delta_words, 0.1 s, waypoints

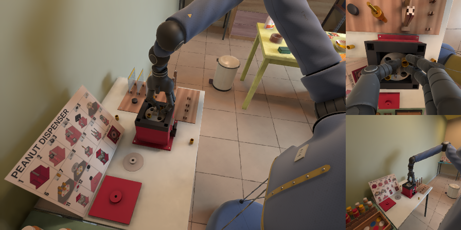R -21 627 617, 3 100 -1, 98 -3 -22, 6, tips 0 -15 176, 15 15 178, -15 13 178. Base. Camera 788, 4 74 67, 100 -5 0

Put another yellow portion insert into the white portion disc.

R down 3 away 1 tipaway 0 close 6t500506498i500494498m500496499 B500500500
